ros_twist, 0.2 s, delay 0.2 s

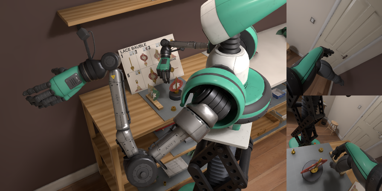R 373 -407 943, -16 12 -98, -6 99 13, 13, tips 14 33 124, 24 60 125, 6 60 125, -10 40 66, -21 39 60. L 479 411 1441, 95 -9 -31, -6 -99 10, 96, tips 15 12 123, 21 -106 124, 4 -106 125, -13 -107 122, -28 -104 102. Base. Camera -84 892 1875, 35 -72 -60, -92 -39 -6

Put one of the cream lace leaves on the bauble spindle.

right_twist: {linear: {x: 0.020, y: 0.004, z: -0.001}, angular: {x: 0.03, y: 0.09, z: -0.73}}
right_gripper: {position: 0.013}
right_thumb: {thumb_x: 0.000, thumb_y: 0.000, thumb_z: 0.000}
right_index: {index_x: 0.000, index_y: 0.000, index_z: 0.000}
right_middle: {middle_x: 0.000, middle_y: 0.000, middle_z: 0.000}
right_ring: {ring_x: 0.000, ring_y: 0.000, ring_z: 0.000}
right_little: {little_x: 0.000, little_y: 0.000, little_z: 0.000}
left_twist: {linear: {x: 0.000, y: 0.000, z: 0.000}, angular: {x: 0.00, y: 0.00, z: 0.00}}
left_gripper: {position: 0.096}
left_thumb: {thumb_x: 0.000, thumb_y: 0.000, thumb_z: 0.000}
left_index: {index_x: 0.000, index_y: 0.000, index_z: 0.000}
left_middle: {middle_x: 0.000, middle_y: 0.000, middle_z: 0.000}
left_ring: {ring_x: 0.000, ring_y: 0.000, ring_z: 0.000}
left_little: {little_x: 0.000, little_y: 0.000, little_z: 0.000}
cmd_vel: {linear: {x: 0.000, y: 0.000}, angular: {z: 0.00}}
